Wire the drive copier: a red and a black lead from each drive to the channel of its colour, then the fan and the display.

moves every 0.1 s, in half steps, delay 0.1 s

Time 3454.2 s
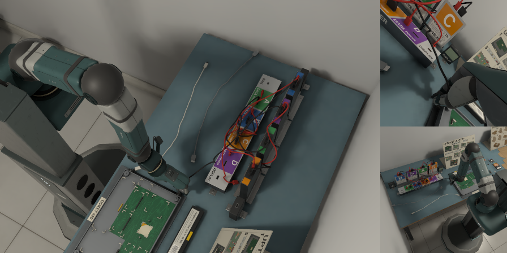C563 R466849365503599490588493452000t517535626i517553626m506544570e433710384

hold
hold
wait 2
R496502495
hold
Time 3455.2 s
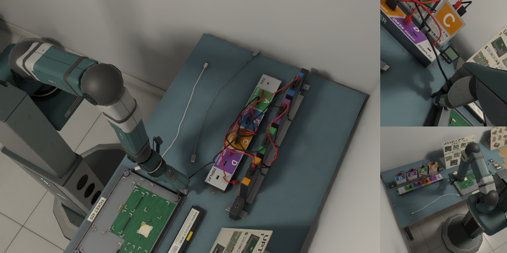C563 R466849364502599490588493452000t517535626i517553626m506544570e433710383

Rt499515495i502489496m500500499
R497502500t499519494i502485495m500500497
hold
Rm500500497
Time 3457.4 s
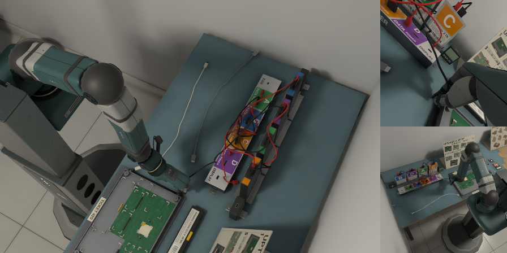C563 R467848366503600491587493452000t516536626i516554626m506545563e433710385

hold
hold
hold
R528476526506500498500t502518494
R557454549512498493500
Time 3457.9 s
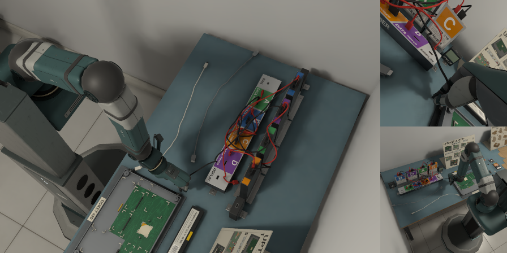C563 R468848367504600492587493452000t516536626i516554626m506545563e434708387

R572458558514498492500
R573474552513498494500
R562484542512500496500
R548490534509500495500
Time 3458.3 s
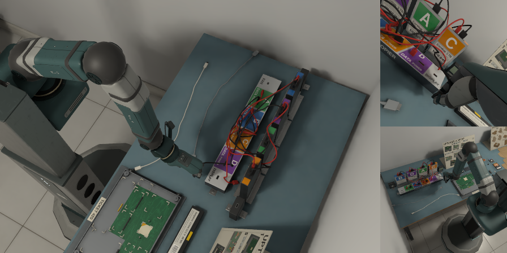C563 R483840378508600501588493452000t516536626i516553626m506545563e436703396

R526494520
hold
hold
R501500502
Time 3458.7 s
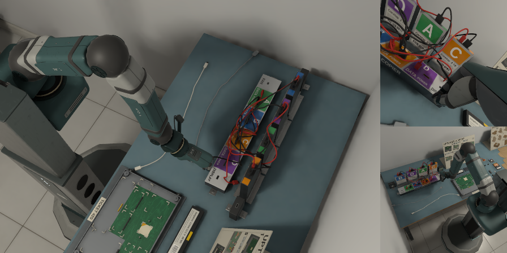C563 R487839382510599504588493452000t516536626i516553626m506545563e437703398

R497500497
R488496469494500502500
R477492439490500503500
R470488424487500506500
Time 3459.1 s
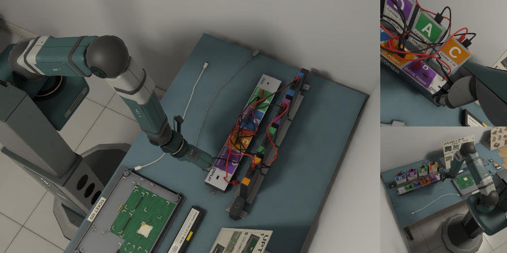C563 R486839378509600501588493452000t516536626i516553626m506545563e435702395

R467488424487500506500
R463488425488502507500
R458490426488502507500
R457490427486500508500
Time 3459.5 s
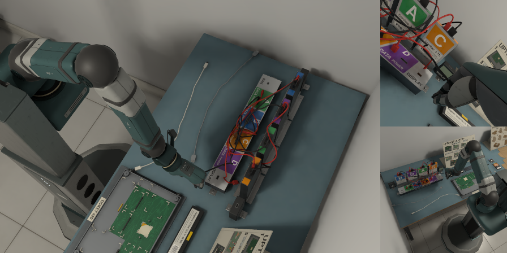C563 R478836361504600492588492452000t516536626i516553626m506545563e429700387

R458490431488500507500
R472492456
R488498482497500503500
hold
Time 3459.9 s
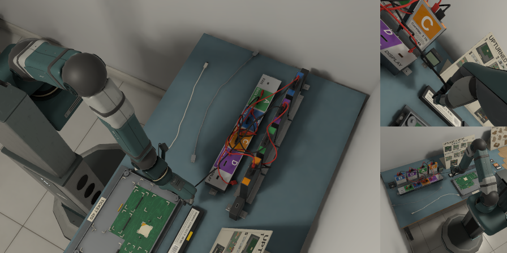C563 R471834350500599485588493453000t516536626i516553626m506545563e425699383

hold
hold
R501498502
B505500499
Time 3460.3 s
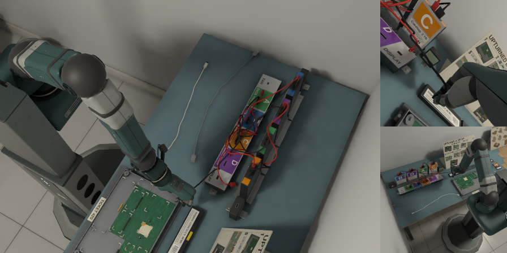C563 R471835350500599484588493453000t516536626i516554626m506545563e425699383

B516500499
B532500499
B545500500
B554500500
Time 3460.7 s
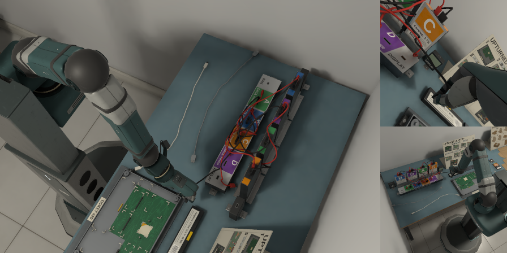C563 R476834357500599485588493453000t516536626i516553626m506545563e431699393

B557500500
B555500500
B547500500
R499500498 B535500499
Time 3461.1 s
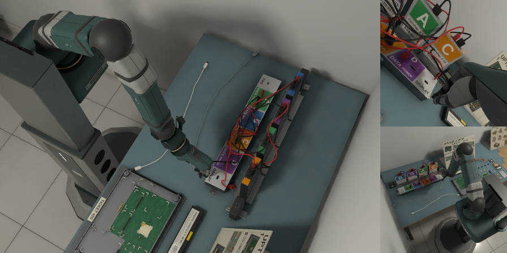C563 R487834378500599484588493453000t516536626i516553626m506545563e442699413

B519500499
hold
hold
hold
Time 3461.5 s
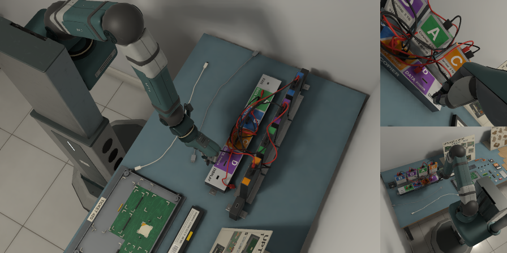C563 R491834384500599484588493452000t516536626i516553626m506545563e445699417

hold
hold
hold
hold
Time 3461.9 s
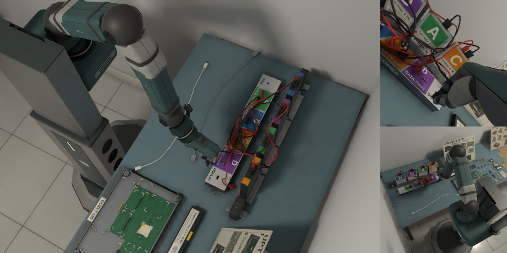C563 R491834384500599485588493453000t516536626i516553626m506545563e445699417

R523510497502500499500
R545520495504500499500
R548522499506502498500
R542518507507504497500
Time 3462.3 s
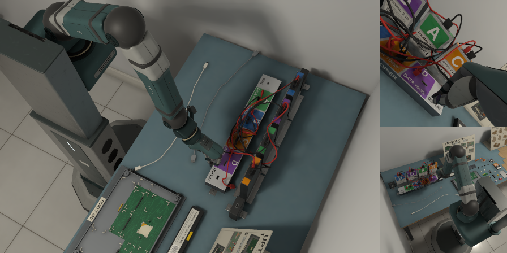C563 R496837383500599487588493452000t516536626i516553626m506545563e448703417

R530514512506504495500
R523510512505504496500
R513506507503502497500
R505502503
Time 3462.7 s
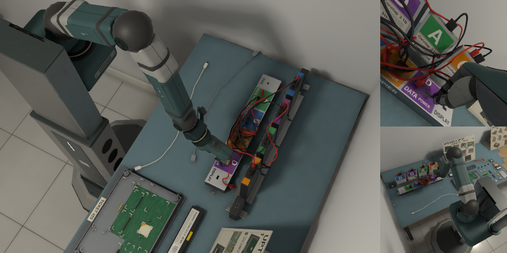C563 R503840385503600491586493450000t516536626i516553626m506545563e450706418

hold
hold
hold
hold
